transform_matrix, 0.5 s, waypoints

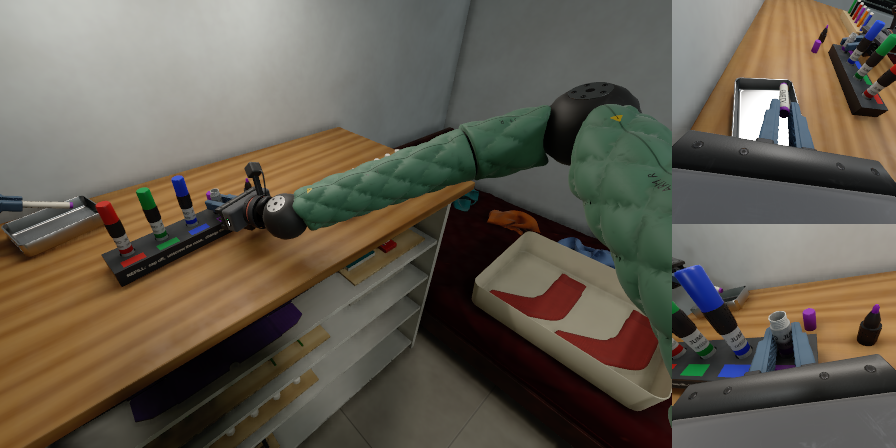R 747 264 57, 53 83 -18, 84 -54 0, 20. L 681 637 97, 57 -71 -42, -78 -63 0, 12. Base. Camera 147 5 437, 80 -1 -59, -1 -100 1
right matrix: 0.095 0.845 0.527 0.747 0.147 -0.536 0.832 0.264 0.985 -0.001 -0.175 0.057; gripper: 0.020
left matrix: 0.270 -0.778 0.567 0.681 -0.328 -0.628 -0.706 0.637 0.906 0.004 -0.424 0.097; gripper: 0.012
base: 0.000 0.000 0.000

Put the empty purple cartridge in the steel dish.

right matrix: 0.094 0.844 0.528 0.746 0.152 -0.536 0.830 0.265 0.984 0.002 -0.179 0.057; gripper: 0.000
left matrix: 0.270 -0.778 0.567 0.680 -0.328 -0.628 -0.706 0.636 0.905 0.004 -0.425 0.074; gripper: 0.000
base: 0.000 0.000 -0.001
